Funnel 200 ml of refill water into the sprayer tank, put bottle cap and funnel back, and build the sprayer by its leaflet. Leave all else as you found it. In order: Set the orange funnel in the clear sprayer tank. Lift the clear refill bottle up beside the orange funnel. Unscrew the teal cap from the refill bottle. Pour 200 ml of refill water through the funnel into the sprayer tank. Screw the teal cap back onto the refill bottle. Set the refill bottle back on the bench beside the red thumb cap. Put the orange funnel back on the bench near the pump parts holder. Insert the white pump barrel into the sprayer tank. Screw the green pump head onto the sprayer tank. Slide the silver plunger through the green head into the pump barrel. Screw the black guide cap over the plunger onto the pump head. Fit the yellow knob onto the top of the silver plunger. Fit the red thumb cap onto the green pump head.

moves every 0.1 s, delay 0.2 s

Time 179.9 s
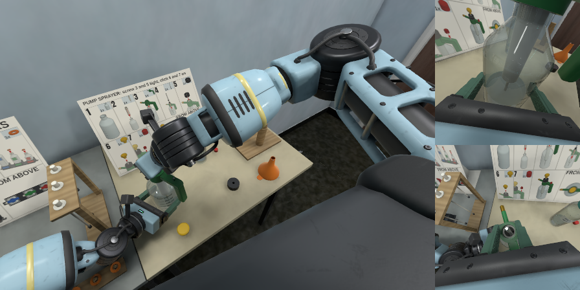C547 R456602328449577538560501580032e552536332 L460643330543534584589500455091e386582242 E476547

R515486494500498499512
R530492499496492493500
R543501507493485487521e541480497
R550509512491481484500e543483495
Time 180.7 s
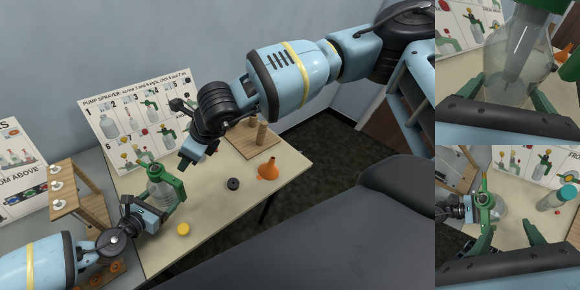C547 R485605332465593511528500596063e576527329 L460643330543534584589500455091e386582242 E476547

R540544513498484485500
R538546513499485486500
R537545513500486487500e497515502
R532544511501488488500e497519502
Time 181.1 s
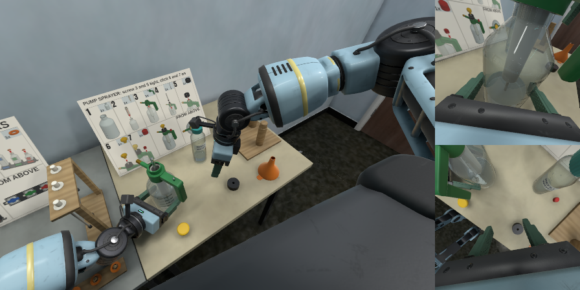C547 R503624338486599500504500600063e579535330 L460643330543534584589500455091e386582242 E476547

R526542509501490490500e497526502
R516536505500494494500e496523502
R505525503
R500513501
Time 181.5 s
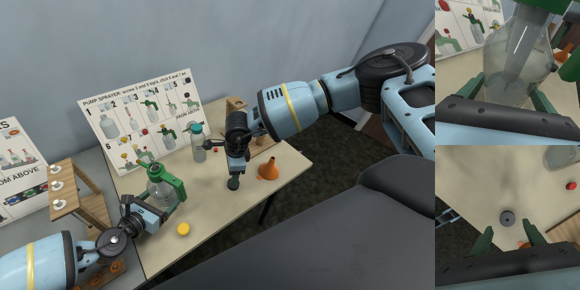C547 R515643341500600499489501599063e578545331 L460643330543534584589500455091e385582242 E476547

R500504500501500500500
hold
hold
hold
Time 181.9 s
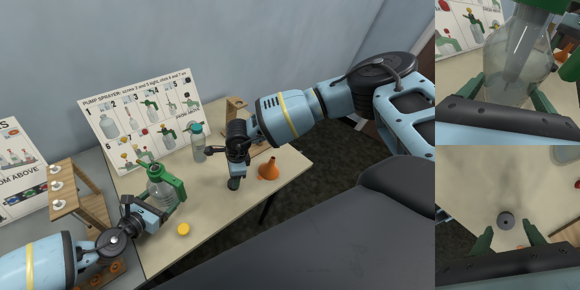C547 R515645341500600500489500599063e577546331 L460643330543534584589500455091e386582242 E476547

hold
hold
hold
hold
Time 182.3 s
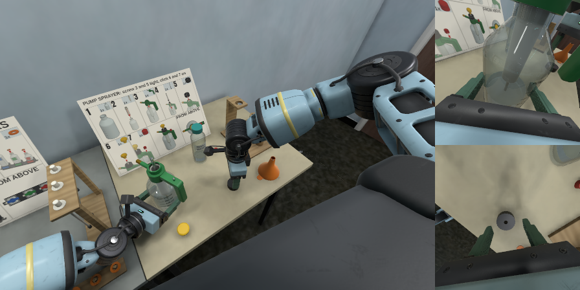C547 R515645341500600500489500599063e577546331 L460643330543534584589500455091e386582242 E476547

hold
hold
hold
hold
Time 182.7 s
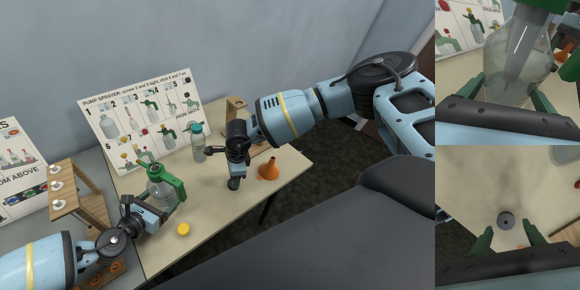C547 R515645341500600500489500599063e577546331 L460643330543534584589500455091e386582242 E476547

hold
hold
hold
hold
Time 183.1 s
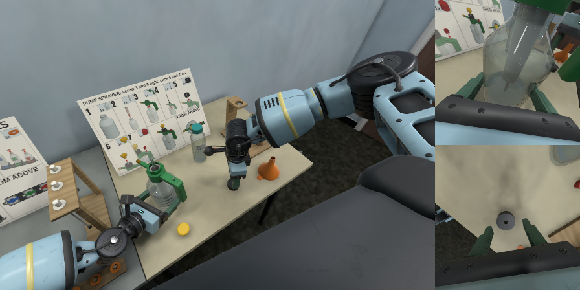C547 R515645341500600500489500599063e577546331 L460643330543534584589500455091e386582242 E476547

hold
hold
hold
hold
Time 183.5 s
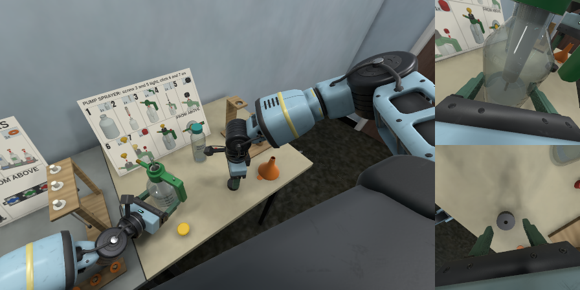C547 R515645341500600500489500599063e577546331 L460643330543534584589500455091e386582242 E476547

hold
hold
hold
hold
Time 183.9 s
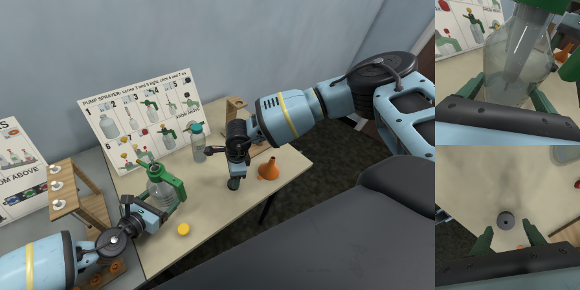C547 R515645341500600500489500599063e577546331 L460643330543534584589500455091e386582242 E476547

hold
hold
hold
hold
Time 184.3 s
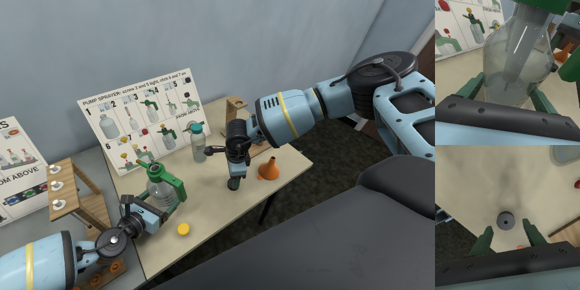C547 R515645341500600500489500599063e577546331 L460643330543534584589500455091e386582242 E476547

hold
hold
hold
hold
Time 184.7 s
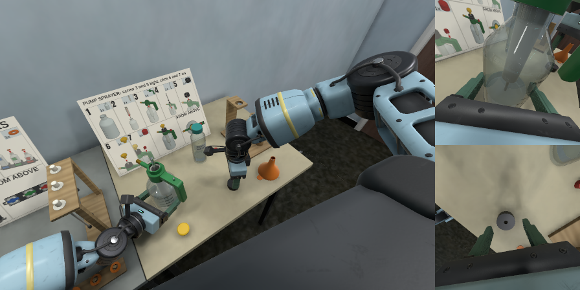C547 R515645341500600500489500599063e577546331 L460643330543534584589500455091e386582242 E476547

hold
hold
hold
hold
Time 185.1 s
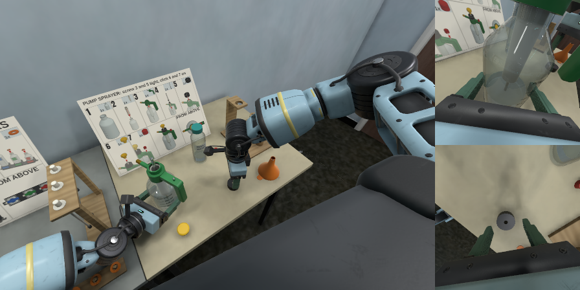C547 R515645341500600500489500599063e577546331 L460643330543534584589500455091e386582242 E476547

R501509498
R502517497
R502520498
R501517500
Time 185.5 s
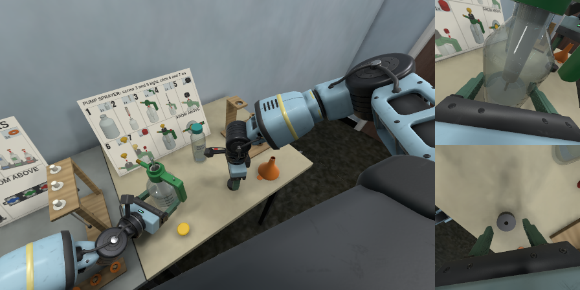C547 R515649340500600500489500599063e576548331 L460643330543534584589500455091e386582242 E476547

R500510500
R500503501
hold
R500500500500500500460
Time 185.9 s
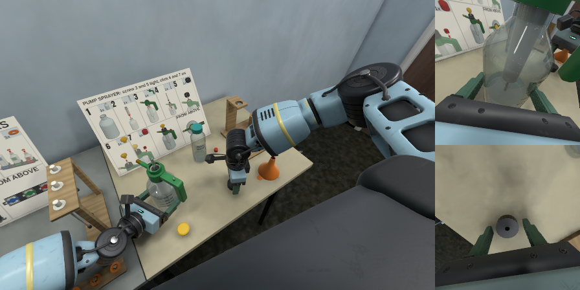C547 R516654340500600500489500599063e575551331 L460643330543534584589500455091e386582242 E476547

R500500500500500500460
R500500500500500500460
hold
hold
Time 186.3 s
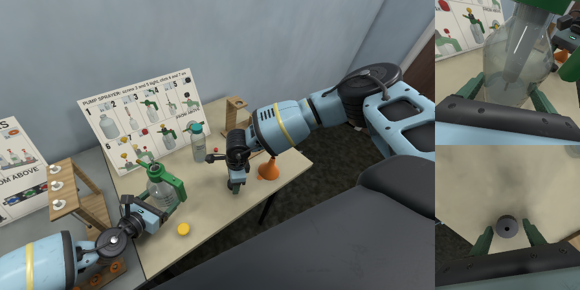C547 R516654341500600500489500599063e575551331 L460643330543534584589500455091e386582242 E476547

hold
R500500500500500500460
R500500500500500500460
R500500500500500500490
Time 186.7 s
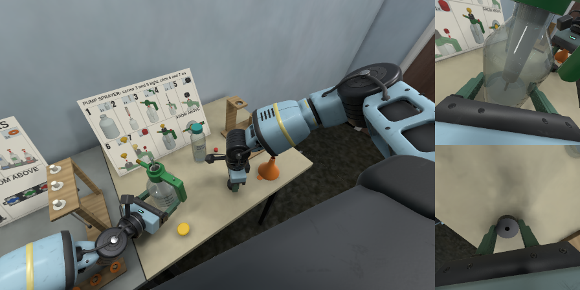C547 R516654341500600500489500599044e575551331 L460643330543534584589500455091e386582242 E476547

R500500500500500500490
R500500500500500500490
hold
hold
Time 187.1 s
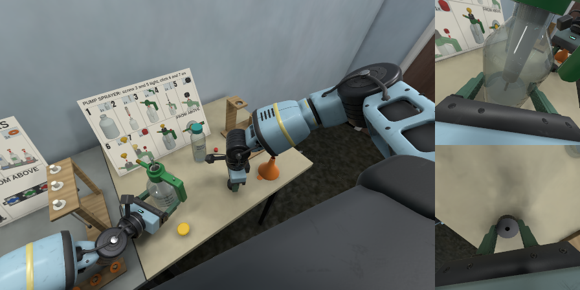C547 R516654341500600500489500599044e575551331 L460643330543534584589500455091e386582242 E476547

hold
hold
hold
hold
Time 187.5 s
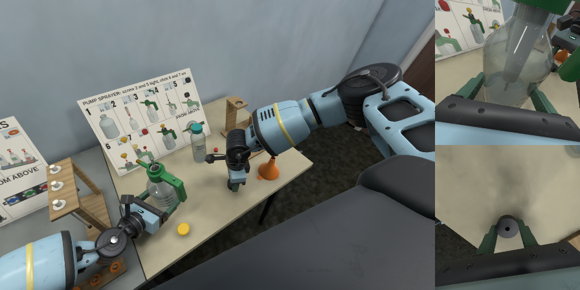C547 R516654341500600500489500599044e575551331 L460643330543534584589500455091e386582242 E476547

hold
hold
hold
hold
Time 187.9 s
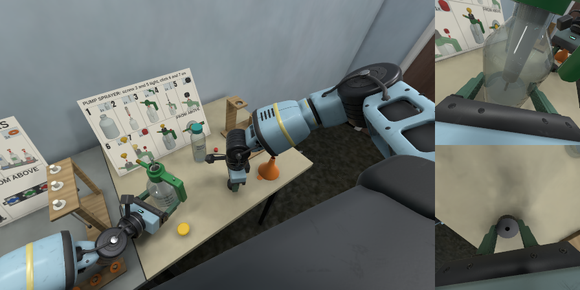C547 R516654341500600500489500599044e575551331 L460643330543534584589500455091e386582242 E476547

hold
hold
R500488500
R498476499500498500500
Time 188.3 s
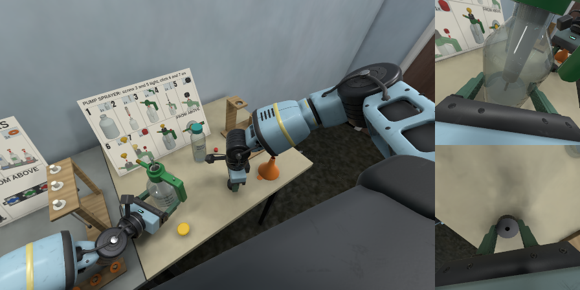C547 R516654341500600500489500599044e575551331 L460643330543534584589500455091e386582242 E476547

R490467498500488500500
R480463496499477499500
R471461495499468499500e481477503
R467462494500462499500e477477502
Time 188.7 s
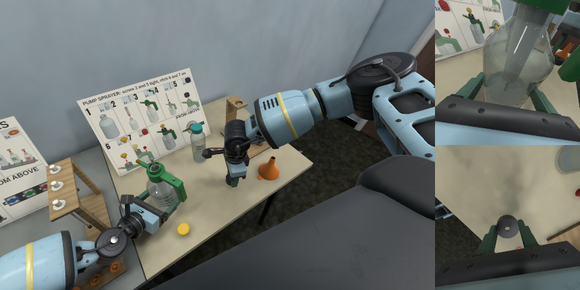C547 R511640340500600500471500596044e575544331 L460643330543534584589500455091e385582242 E476547

R466462493500460499500e476480501
R466462493499460499500e476483501
R466462494499460499500e476483500
R465461494500460500500
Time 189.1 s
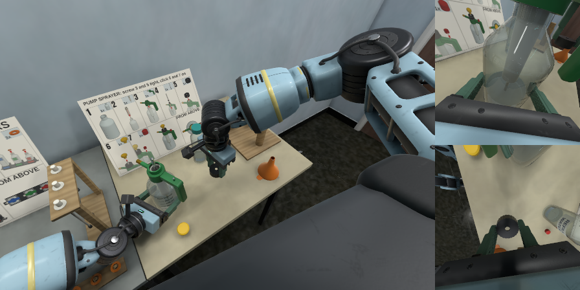C547 R496624337501600500421500561044e565536332 L460644329542534584590500456091e386583240 E476547

R465460493500460500500
R466462493500460499500
R465462494500460499500
R465462494499460499500
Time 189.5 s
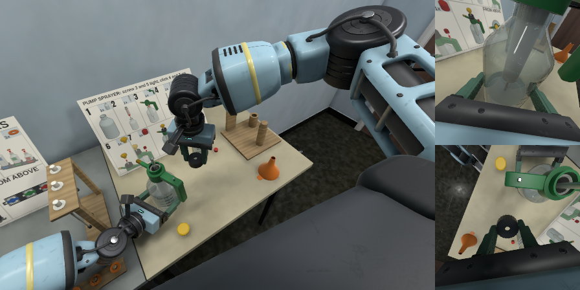C547 R481606334500600500400500505044e554528331 L460643330543534584589500455091e386582242 E476547

R466462493499460499500e471487492
R466462493500459500500e471486490
R466464494500459500500e470489489
R467472494500461500500
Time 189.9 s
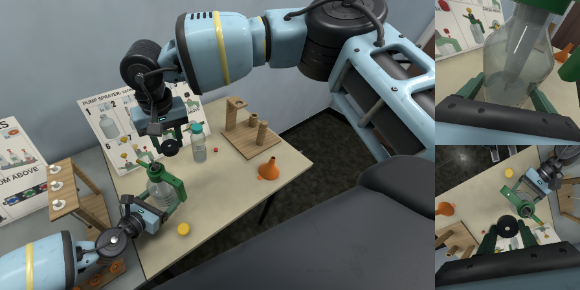C547 R465589332500600500416500446044e541523327 L460642330543534584589500455091e386581242 E476547

R469496494500464499500
R472518495500468500500
R482526497500479500500
R492520500501490500500
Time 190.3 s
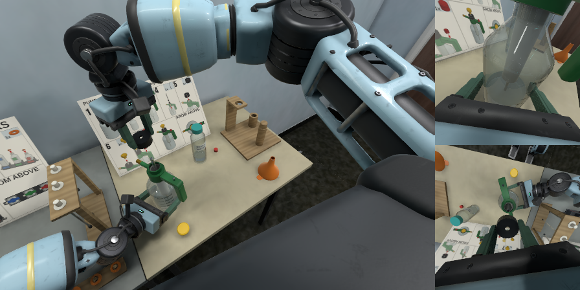C547 R451586328501600500458500409044e527526323 L460643329542534584590500456091e386582240 E476547

R498511500
R500504500500499500500
hold
R500500500
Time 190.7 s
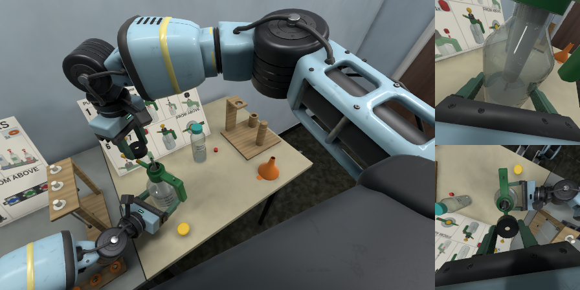C547 R449592329501600500465500406044e525529323 L460643330543534584589500455091e386582242 E476547

hold
hold
hold
hold
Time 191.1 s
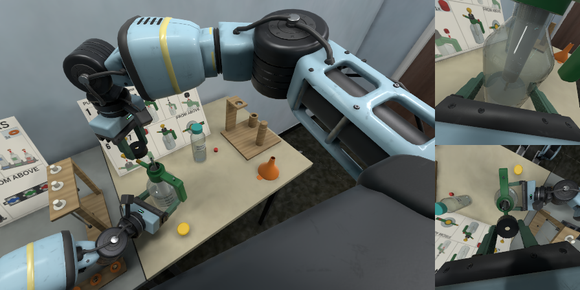C547 R449592329501600500465500406044e525529323 L460643330543534584589500455091e386582242 E476547

hold
hold
hold
hold
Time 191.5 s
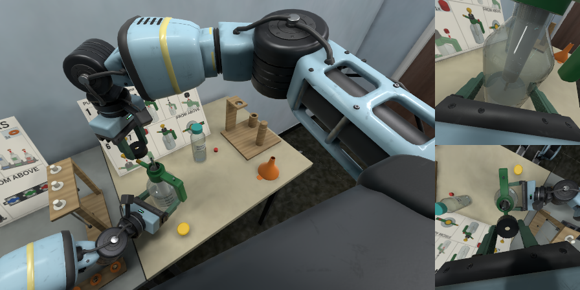C547 R449592329501600500465500406044e525529323 L460643330543534584589500455091e386582242 E476547

hold
hold
hold
hold
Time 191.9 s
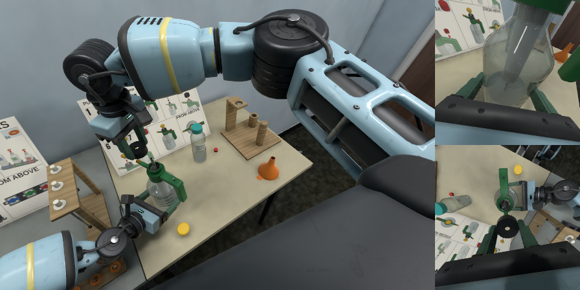C547 R449592329501600500465500406044e525529323 L460643330543534584589500455091e386582242 E476547

hold
hold
hold
hold
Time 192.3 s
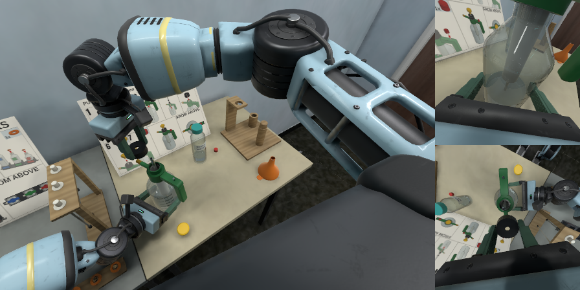C547 R449592329501600500465500406044e525529323 L460643330543534584589500455091e386582242 E476547

hold
hold
hold
hold
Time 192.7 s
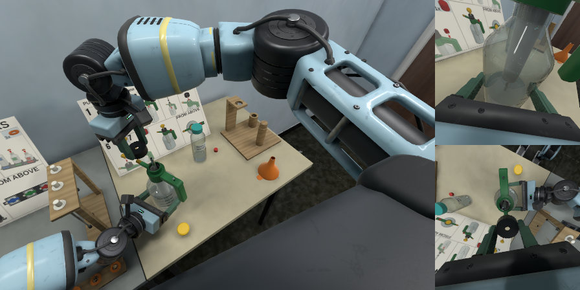C547 R449592329501600500465500406044e525529323 L460643330543534584589500455091e386582242 E476547

hold
hold
hold
hold
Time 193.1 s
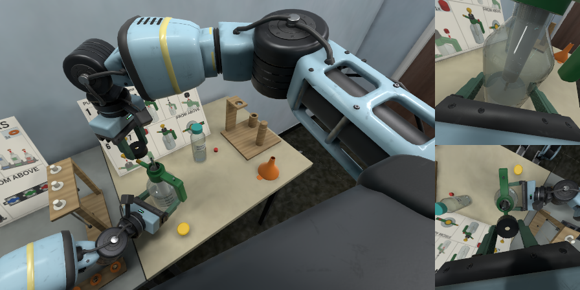C547 R449592329501600500465500406044e525529323 L460643330543534584589500455091e386582242 E476547

hold
hold
hold
hold
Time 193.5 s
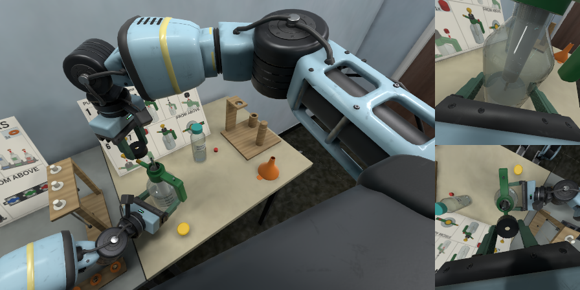C547 R449592329501600500465500406044e525529323 L460643330543534584589500455091e386582242 E476547

hold
hold
hold
hold
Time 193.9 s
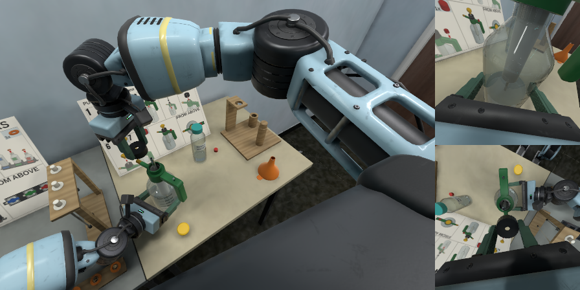C547 R449592329501600500465500406044e525529323 L460643330543534584589500455091e386582242 E476547

hold
hold
hold
hold
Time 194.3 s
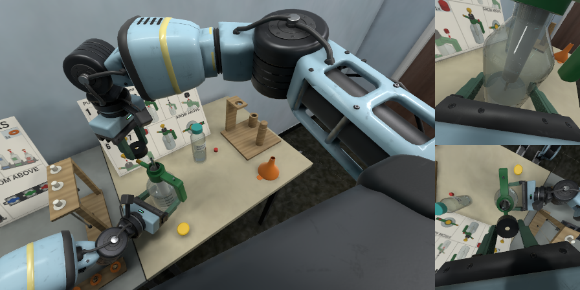C547 R449592329501600500465500406044e525529323 L460643330543534584589500455091e386582242 E476547

hold
hold
hold
hold
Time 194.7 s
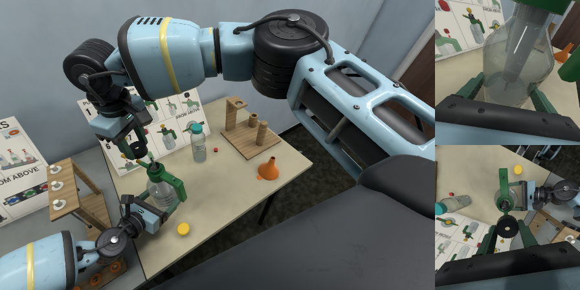C547 R449592329501600500465500406044e525529323 L460643330543534584589500455091e386582242 E476547

hold
hold
hold
hold
